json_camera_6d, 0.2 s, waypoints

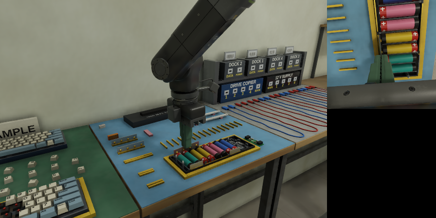R 63 93 613, 7 93 36, 49 29 -82, 1. Base. Camera 337, -2 -94 -34
{"arm": {"position": [0.063, 0.093, 0.613], "rotation": [0.869, -0.234, 0.437, 0.491, 0.285, -0.823], "gripper": 0.001}, "base": [0.000, 0.000, 0.000]}

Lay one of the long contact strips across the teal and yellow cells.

{"arm": {"position": [0.063, 0.095, 0.613], "rotation": [0.870, -0.216, 0.444, 0.491, 0.286, -0.823], "gripper": 0.000}, "base": [0.000, 0.000, 0.000]}
